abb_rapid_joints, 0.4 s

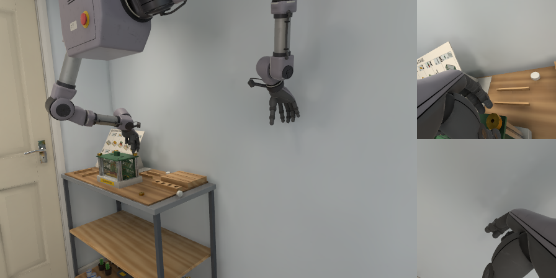R joints -65 130 103 -25 -22 153, 487 -387 366, 0 0 -100, 100 0 0, 96, tips 15 -12 123, 26 105 124, 5 106 125, -16 106 122, -40 102 103. L joints -22 16 101 -13 -54 54, 341 416 195, -1 -1 -100, -78 -62 1, 33, tips 15 -23 124, 23 -71 125, 5 -71 125, -11 -40 66, -27 -38 59. Torso joints 785. Base. Camera -472 -865 453, 74 66 -14, 66 -75 -4
T_ROB_R: MoveAbsJ [-65.0,129.8,102.8,-24.6,-22.5,153.4], vmax, fine, tool0;
T_ROB_R: g_MoveTo 96.0;
T_ROB_R: Set_thumb [15.0,-12.1,123.1];
T_ROB_R: Set_index [25.9,105.4,124.4];
T_ROB_R: Set_middle [5.0,106.3,125.3];
T_ROB_R: Set_ring [-16.1,106.2,121.7];
T_ROB_R: Set_little [-39.7,102.0,103.2];
T_ROB_L: MoveAbsJ [-21.9,16.3,101.1,-13.5,-53.5,53.8], vmax, fine, tool0;
T_ROB_L: g_MoveTo 33.4;
T_ROB_L: Set_thumb [15.1,-22.6,124.3];
T_ROB_L: Set_index [22.6,-71.1,125.5];
T_ROB_L: Set_middle [5.0,-71.0,125.4];
T_ROB_L: Set_ring [-11.3,-40.4,65.6];
T_ROB_L: Set_little [-27.1,-37.8,59.0];
Set_torso [785.5];
Set_base [0.0,0.0,0.0];

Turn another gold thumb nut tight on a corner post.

T_ROB_R: MoveAbsJ [-65.0,129.9,102.8,-24.8,-22.4,153.6], vmax, fine, tool0;
T_ROB_L: MoveAbsJ [-8.3,6.3,90.2,-30.9,-83.2,94.7], vmax, fine, tool0;
T_ROB_L: g_MoveTo 33.0;
T_ROB_L: Set_thumb [15.1,-22.5,124.4];
T_ROB_L: Set_index [23.2,-71.1,125.5];
T_ROB_L: Set_ring [-11.5,-40.4,65.8];
T_ROB_L: Set_little [-27.2,-37.8,59.1];
